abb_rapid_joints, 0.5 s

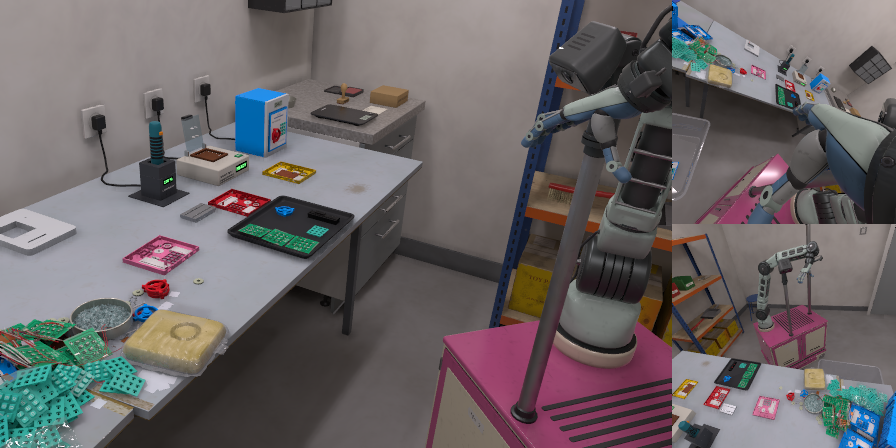R joints -140 12 -9 69 -36 109 107, -15 375 430, -2 7 -100, 96 29 0, 81, tips 13 -31 89, 18 110 90, 3 111 91, -11 111 88, -26 104 71. Camera -606 928 688, 84 -33 -44, -33 -94 7
MoveAbsJ [-140.3,11.7,-8.7,69.1,-35.5,109.3,107.2], vmax, fine, tool0;
g_MoveTo 80.6;
Set_thumb [13.2,-31.4,88.8];
Set_index [17.8,110.2,90.0];
Set_middle [3.2,110.6,90.8];
Set_ring [-10.7,111.2,87.7];
Set_little [-25.9,104.3,70.9];

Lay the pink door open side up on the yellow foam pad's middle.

MoveAbsJ [-135.4,3.5,-8.0,67.5,-39.7,102.8,88.0], vmax, fine, tool0;
Set_thumb [13.1,-31.6,88.6];
Set_index [17.7,110.3,90.0];
Set_middle [3.2,110.7,90.8];
Set_ring [-10.6,110.7,87.6];
Set_little [-26.2,105.2,69.5];
